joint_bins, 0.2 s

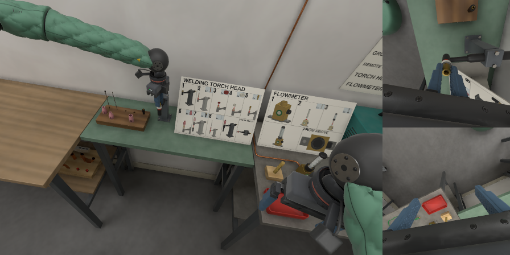R joints -37 86 65 119 101 -116 28, 499 -611 1212, 0 0 -100, 0 100 0, 110. L joints 113 11 -119 81 -62 71 146, 857 -83 1052, 0 0 -100, 100 -5 0, 16. Torso joints 665. Base. Camera 289 -422 1604, 65 19 -73, 38 -92 10

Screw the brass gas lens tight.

128 128 128 128 128 128 128 255 123 131 136 128 120 133 69 0 128 128 128 128
